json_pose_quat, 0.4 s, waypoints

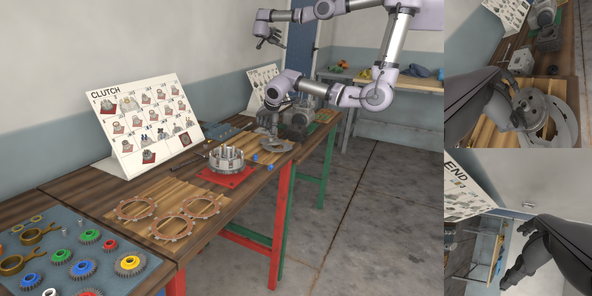R 643 -365 338, -59 -67 -45, 68 -71 16, 96, tips 15 -12 123, 26 105 124, 5 106 125, -16 106 122, -40 102 103. L 401 262 48, -9 7 -99, -67 73 11, 18, tips 15 -24 108, 23 -70 110, 5 -43 74, -11 -40 66, -27 -38 59. Base. Camera -47 1349 492, 48 -78 -40, -84 -54 2
{"right": {"position": [0.643, -0.365, 0.338], "rotation": [0.260, 0.804, 0.278, -0.457], "gripper": 0.096, "thumb": [0.015, -0.012, 0.123], "index": [0.026, 0.105, 0.124], "middle": [0.005, 0.106, 0.125], "ring": [-0.016, 0.106, 0.122], "little": [-0.040, 0.102, 0.103]}, "left": {"position": [0.401, 0.262, 0.048], "rotation": [0.029, 0.362, -0.930, -0.049], "gripper": 0.018, "thumb": [0.015, -0.024, 0.108], "index": [0.023, -0.070, 0.110], "middle": [0.005, -0.043, 0.074], "ring": [-0.011, -0.040, 0.066], "little": [-0.027, -0.038, 0.059]}, "base": [0.000, 0.000, 0.000]}

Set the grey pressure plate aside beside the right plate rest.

{"left": {"position": [0.398, 0.266, 0.022], "rotation": [0.029, 0.358, -0.932, -0.054], "index": [0.022, -0.070, 0.110]}}
